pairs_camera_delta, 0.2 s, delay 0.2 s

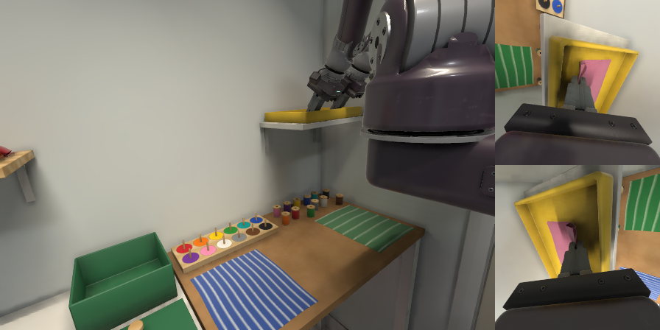R 323 -206 838, -27 68 68, 50 70 -51, 3. L 213 -174 765, -27 69 67, -49 -70 52, 3. Base. Camera 1246, -7 -97 -25

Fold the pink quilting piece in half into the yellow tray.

R: position x=+0 y=+1 z=+1 rotation rx=-0.1 ry=+0.1 rz=+0.0 grip=+17 | L: position x=-1 y=+1 z=-1 rotation rx=-0.1 ry=-0.1 rz=+0.0 grip=+17 | base forward=+0 left=+0 turn_left=+0.0
